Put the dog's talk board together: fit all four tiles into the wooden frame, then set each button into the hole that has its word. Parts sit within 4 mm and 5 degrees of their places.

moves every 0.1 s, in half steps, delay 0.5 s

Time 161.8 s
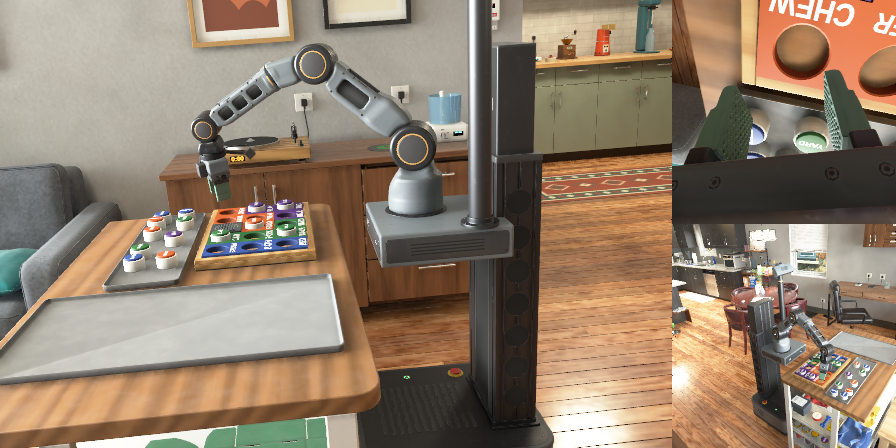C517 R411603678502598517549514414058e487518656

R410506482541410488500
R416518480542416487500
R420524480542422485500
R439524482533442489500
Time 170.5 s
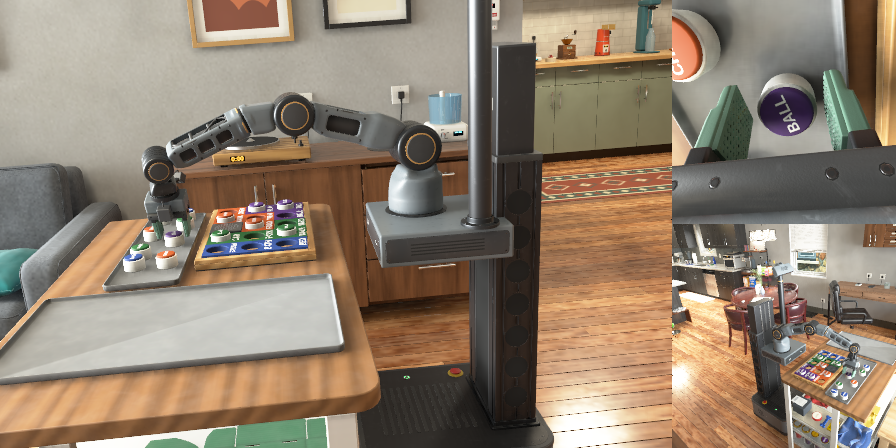C517 R390615634499595531600500504058e471545632

R500500500
R500500500500500500490
hold
hold
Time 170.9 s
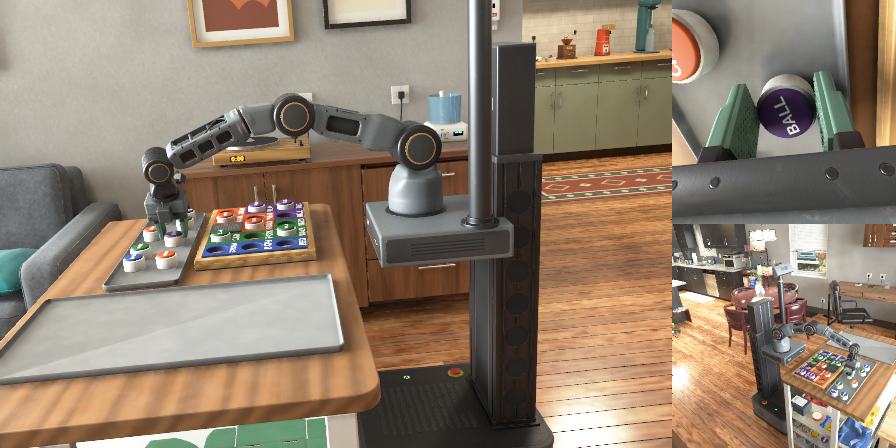C517 R390616634499595531600500504045e471545632

R500486500
R500470500
R500458500
R500456500
R506466504
R517480508500502500500
R536482516500504500500
R552476522500506500500
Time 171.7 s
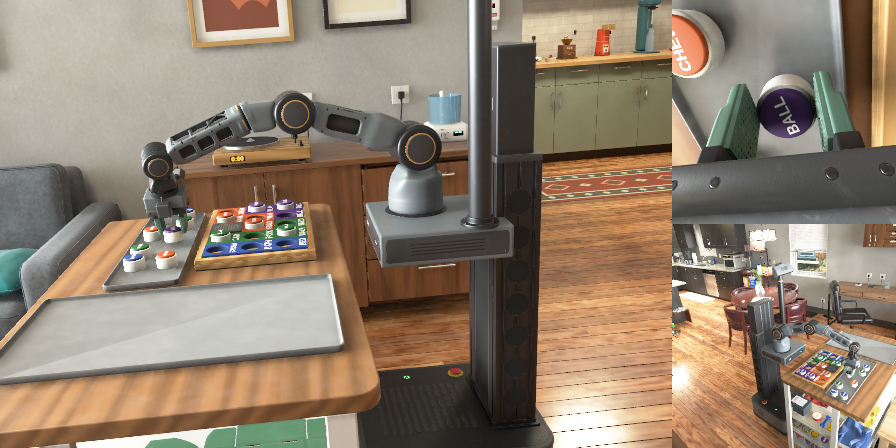C517 R390612634499595531600500504045e472544632

R568476528500506500500
R577484533500506500500
R586492537499508498500
R594498540499510498500
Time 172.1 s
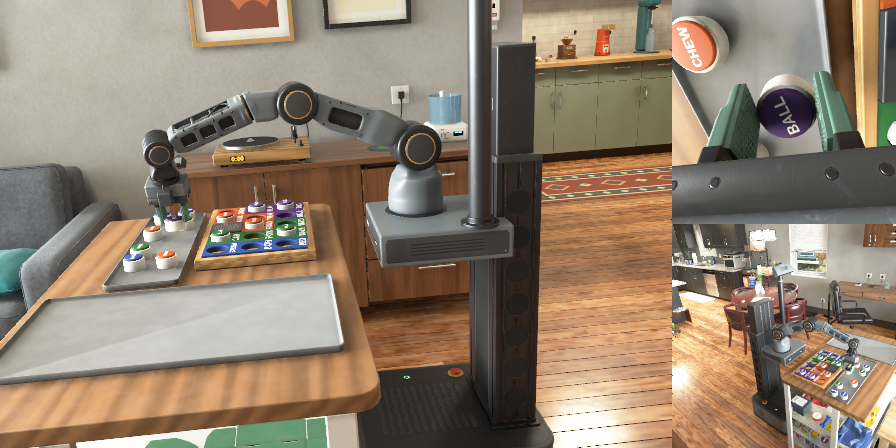C517 R393605635499595531600500503045e474539633

R602500543499510498500
R609500544501510497500
R615500548501512497500
R618500551500512500500
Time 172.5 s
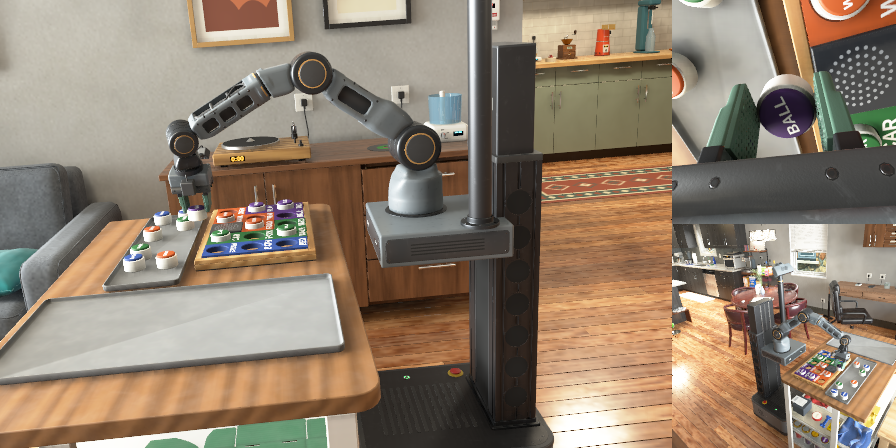C517 R408601641500595531600501498045e484522636

R618504549500512500500
R610510546501510497500
R583512536501508497500
R552508522499506498500
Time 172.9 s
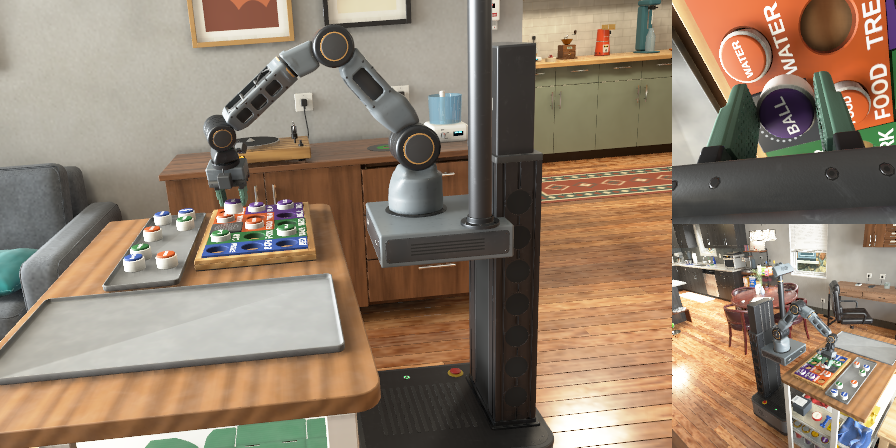C517 R430601650502595531600500491045e498508640

R524504509
hold
hold
hold
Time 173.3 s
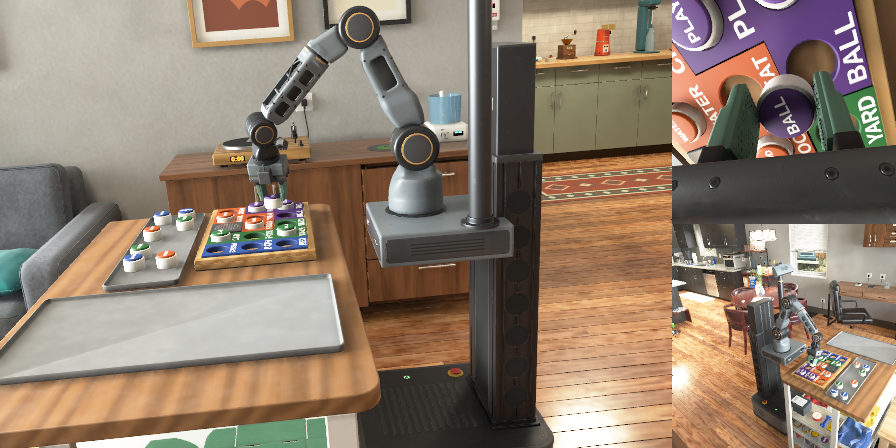C517 R454603660505595530599500483045e514499645

R501518502
R499536503
R499540503
R500532500
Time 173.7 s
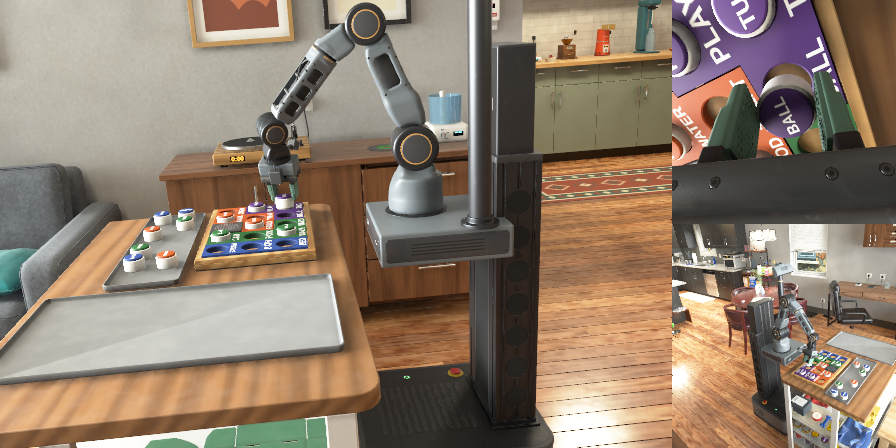C517 R459603662506595530598500481045e518497646

R500522500
R500514500501500502510
R500506500
hold
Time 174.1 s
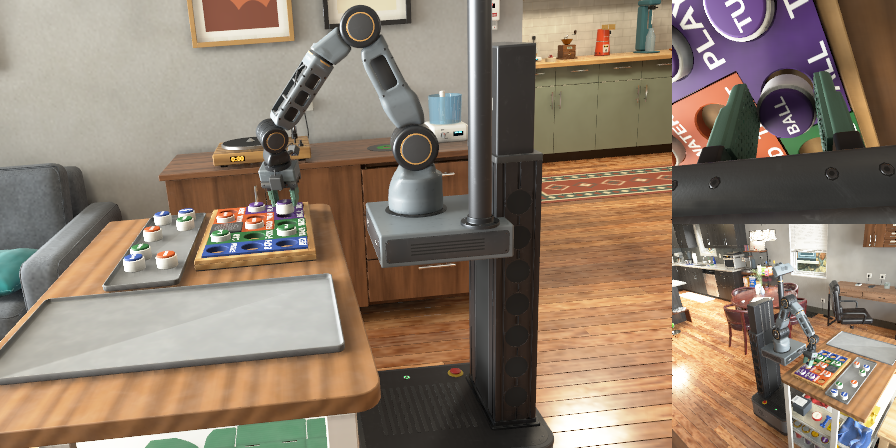C517 R459608662506595530598500481045e515498646

hold
hold
hold
hold
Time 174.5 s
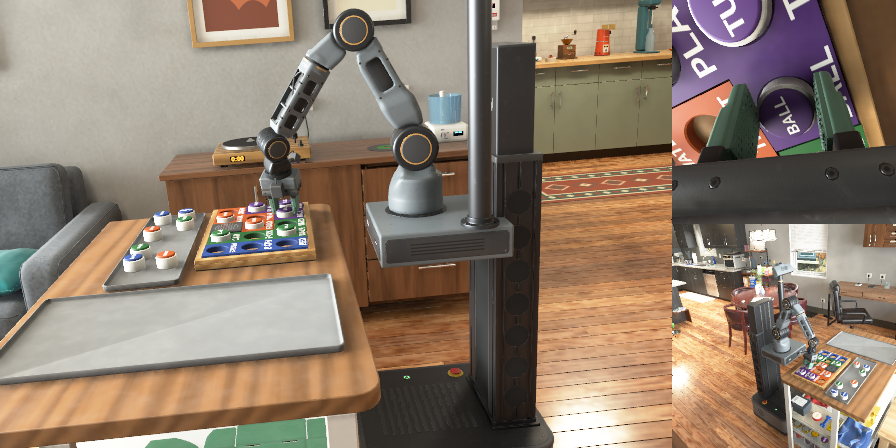C517 R459613662505595530598500481045e511500646

hold
R500480500
R498462501500498500500
R484466503502494499500
R464480508502490499503
R433484513504480498500
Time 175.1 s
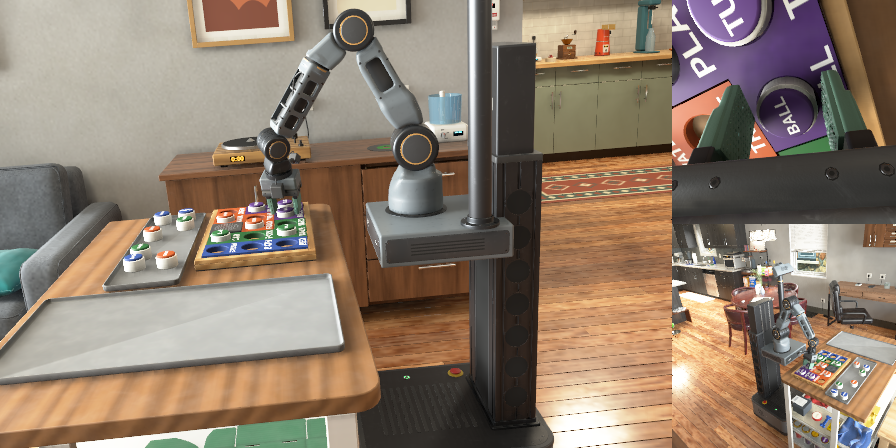C517 R459613662505595530598501481055e511500646

R407482519506472499500
R388486521506466499500
R383492524506464499500
R379496525507462501500
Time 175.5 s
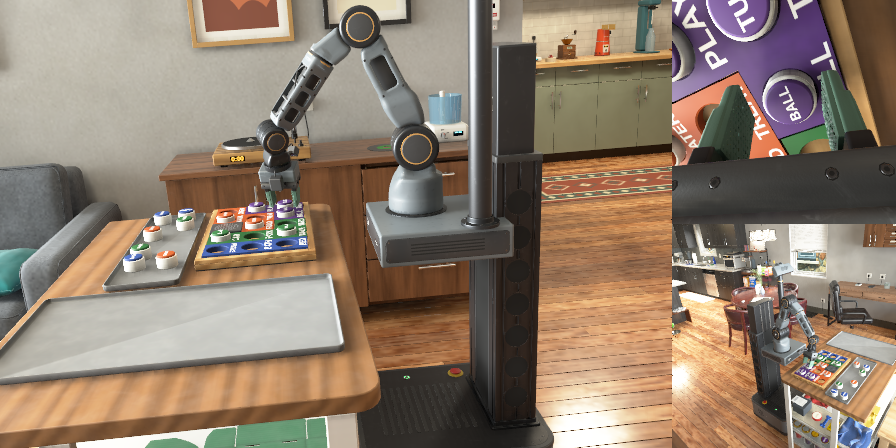C517 R458607663505595531599501483055e514499646

R379498523508460503500
R377500524509456505500
R379500525509454505500
R380500527509452505500
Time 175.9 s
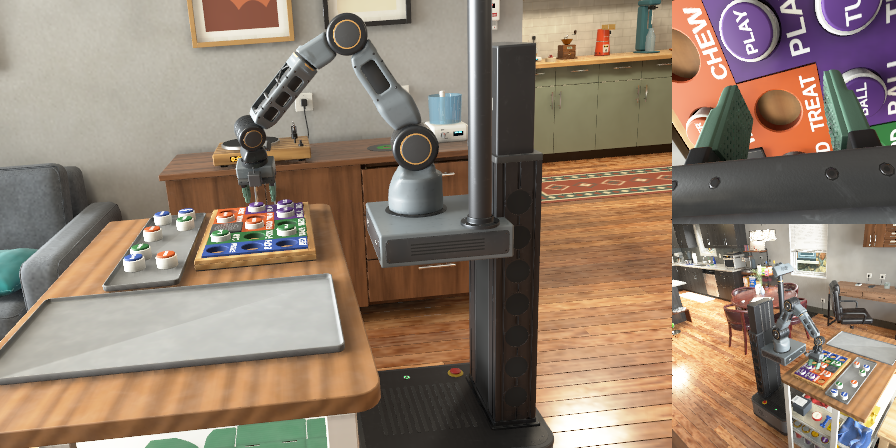C517 R439604666500594534600500502058e505503647

R378498528508450507500
R380498527508446507500
R388500525509444509500
R398508523507444510500
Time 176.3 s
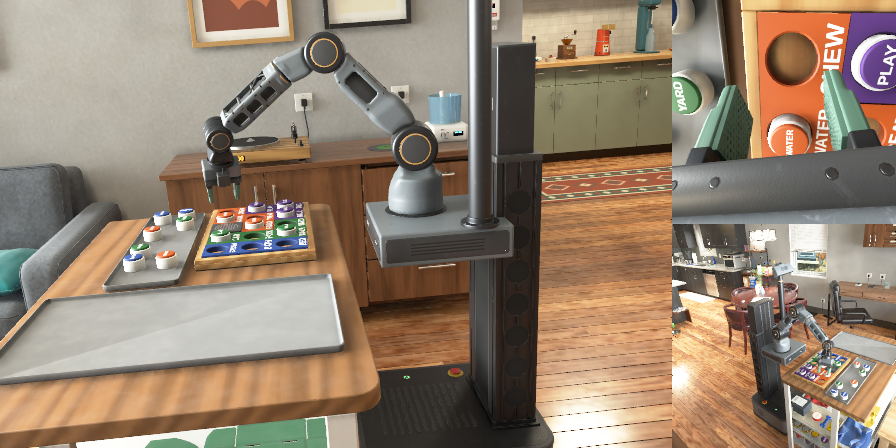C517 R413603672488592538595499531058e492513648

R413518521507450510500
R439518515503464507500
R464514508503478505500
R482506504500490504500
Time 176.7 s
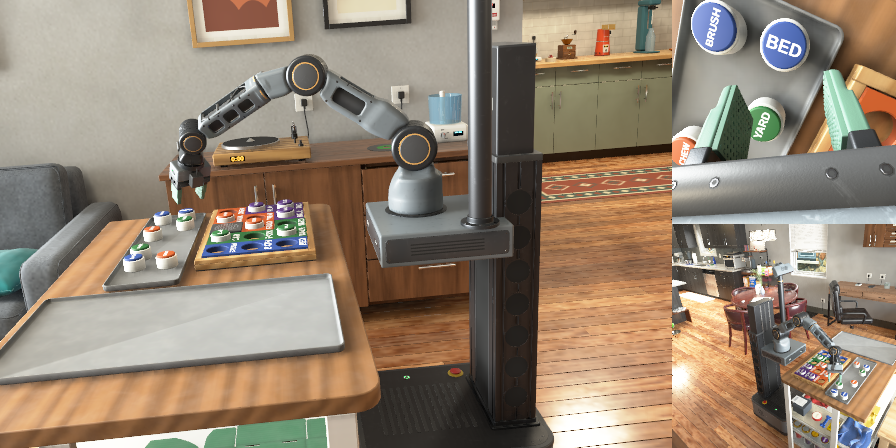C517 R388603678471589536577499563058e480526652

R494502501499496503500
hold
hold
R499514498
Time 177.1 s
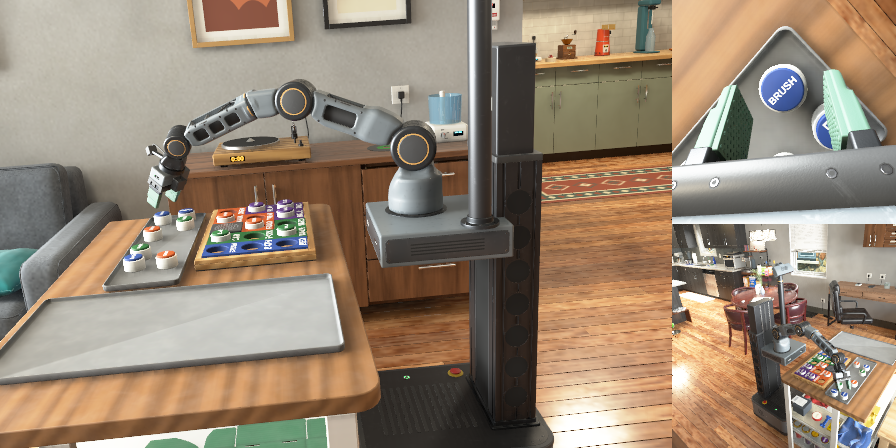C517 R370606682456586527551499586058e473540656

R499526498
R500532500
R500526500
R500522500
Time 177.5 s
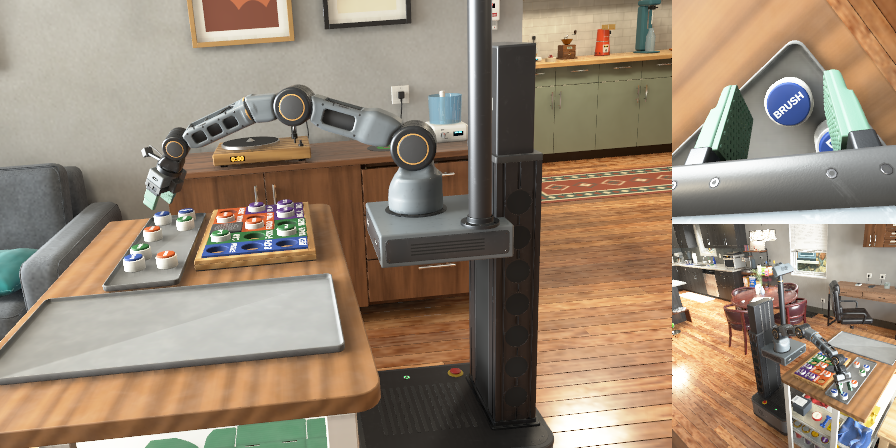C517 R367607683453585525546500589058e472543657

R500516500500500500480
R500508500
hold
R500502500
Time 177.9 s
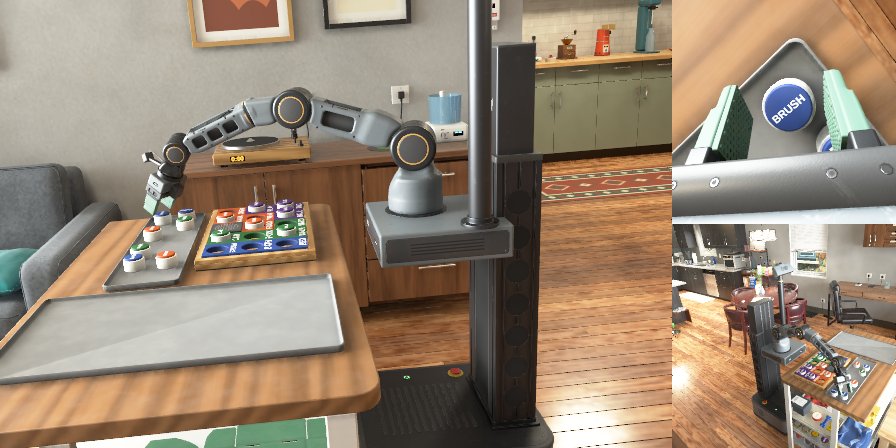C517 R367611683453585525547500589058e471545657

hold
hold
hold
hold
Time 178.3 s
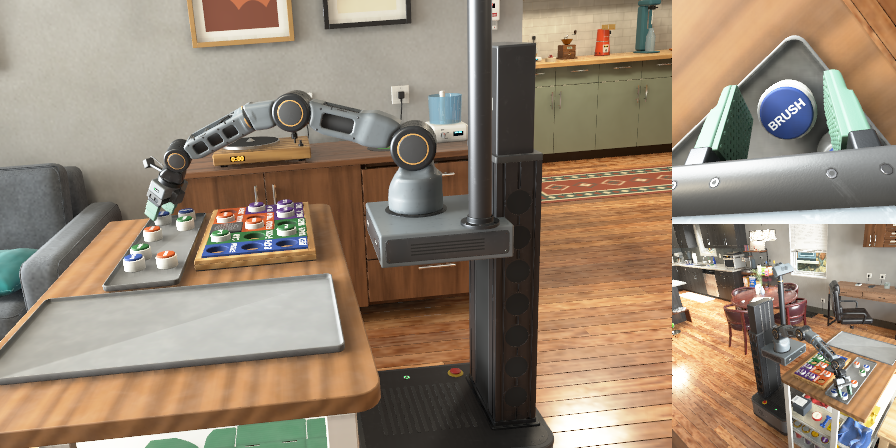C517 R367614683453585525547500589058e471546657

hold
R500486500500500500490
R500470500
R500456500
R501456497
R507466490
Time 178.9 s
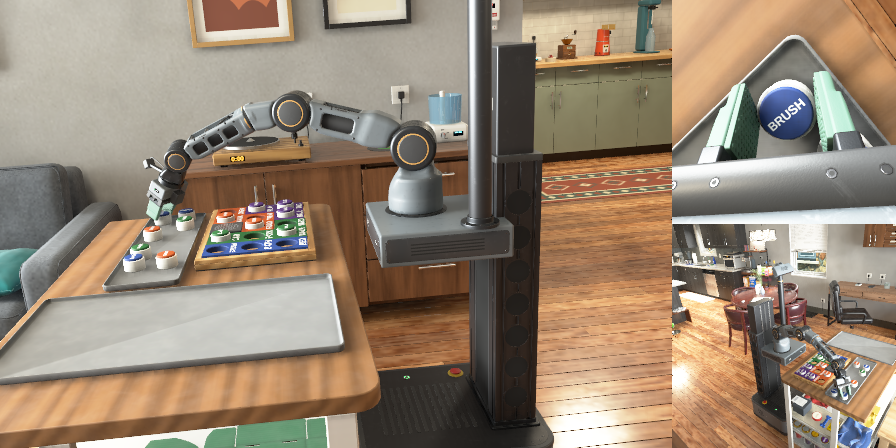C517 R367615683453585525547500589045e471546657

R516478477
R531478453
R545474431
R559478409
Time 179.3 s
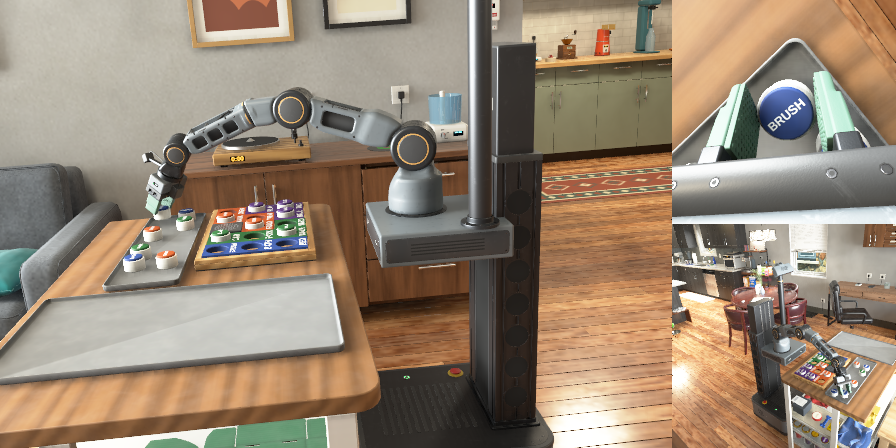C517 R367609683453585525547500588045e472544657

R566492399
R569498393
R570500390
R569500393
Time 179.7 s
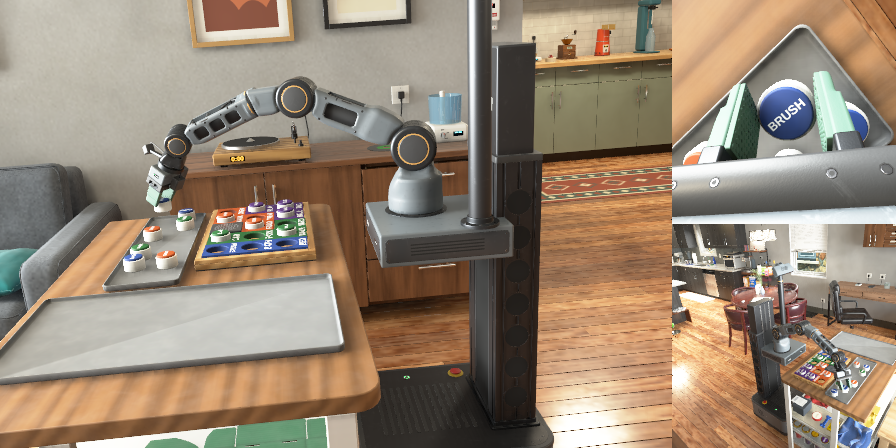C517 R371603677453585525547500588044e475536654

R569500393
R569500393499502498500
R568502391
R567502392
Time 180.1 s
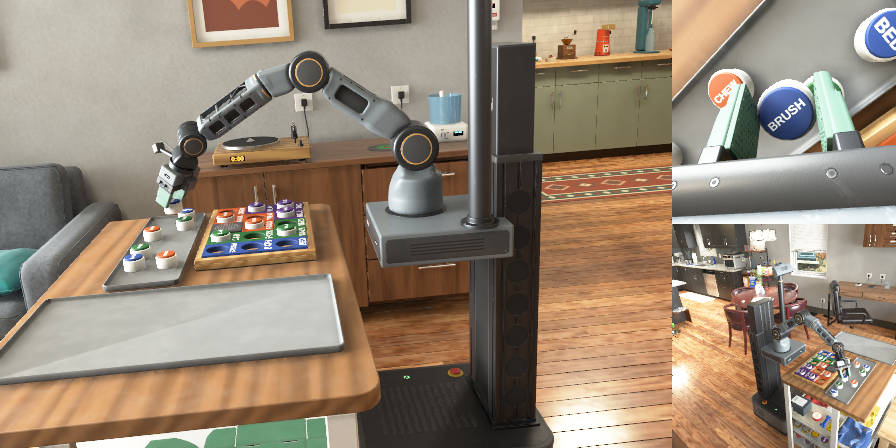C517 R384600656452584525546500589044e484520644

R568502391
R566506396
R560510406
R547512425
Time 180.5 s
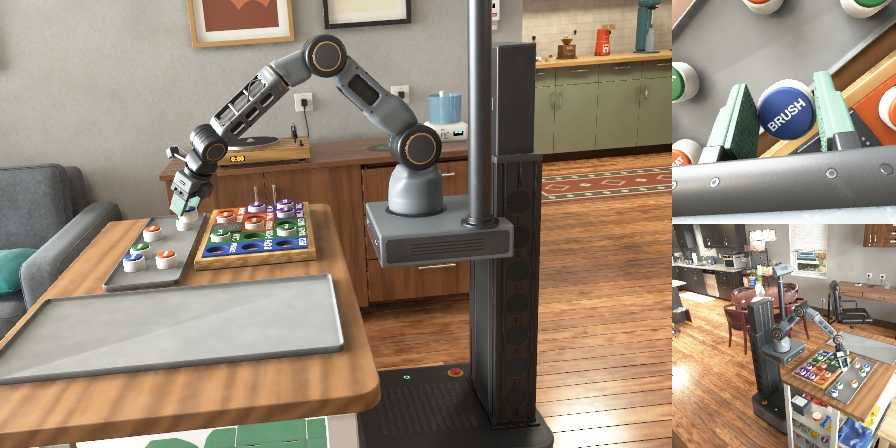C517 R399600632453585525547500588044e493512634

R529508453
R512506479
R504502494
hold
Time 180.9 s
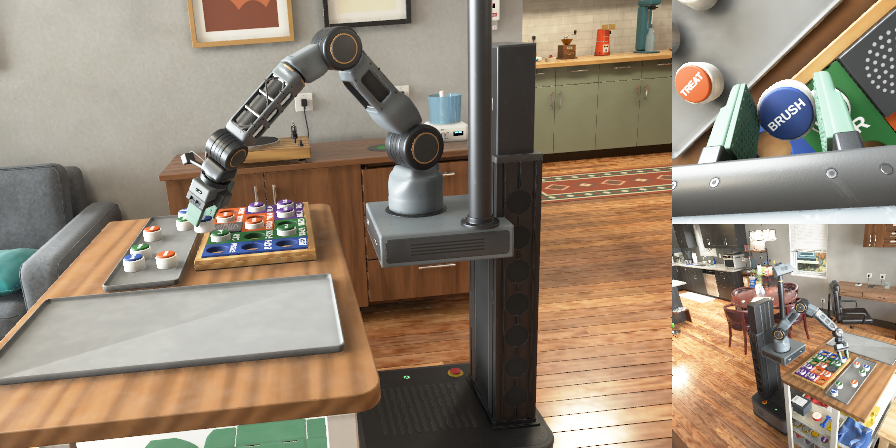C517 R414601609453585525547500588044e500509625

hold
hold
R498518501
R498536501
